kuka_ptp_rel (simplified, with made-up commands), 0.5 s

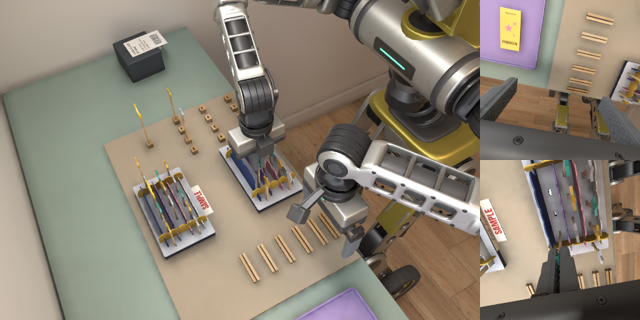R joints 111 18 -110 99 -72 74 -14, 413 -30 129, 0 0 -100, -100 1 0, 3. L joints 118 50 -102 109 -70 93 -124, 404 207 221, 0 0 -100, -2 -100 0, 110. Torso joints 378. Base. Camera 684 481 920, -24 -55 -80, -88 47 -6

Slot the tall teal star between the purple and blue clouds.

R: PTP_REL {A1 -0.72, A2 -0.16, A3 -0.51, A4 0.04, A5 -0.75, A6 -0.73, A7 0.22}
R: GRIP(0.2)
